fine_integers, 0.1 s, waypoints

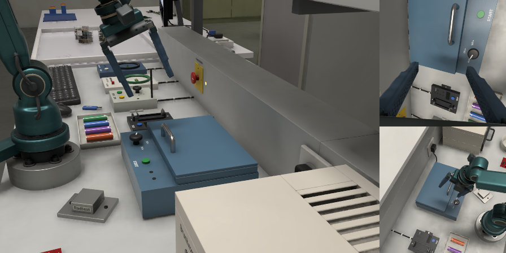R 181 135 944, 27 26 -93, -66 -66 -38, 80. Camera 636 -537 1181, -44 81 -39, 88 47 0
18142,13513,94424,-25676,10637,-2103,7977

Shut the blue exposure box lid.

done
